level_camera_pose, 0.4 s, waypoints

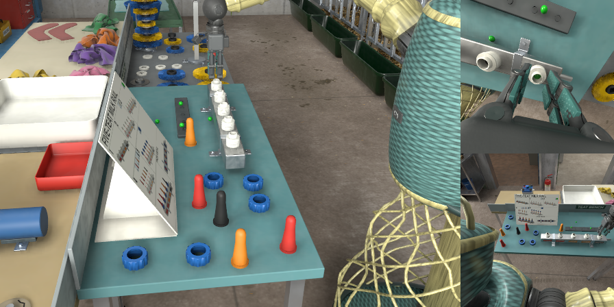R -46 584 1626, 0 100 0, -14 1 99, 34. Base. Camera 717, 1 50 87, 100 -2 0
R488646656500600500486501599034 B500500500

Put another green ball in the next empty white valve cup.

R459657647500600500486500599034
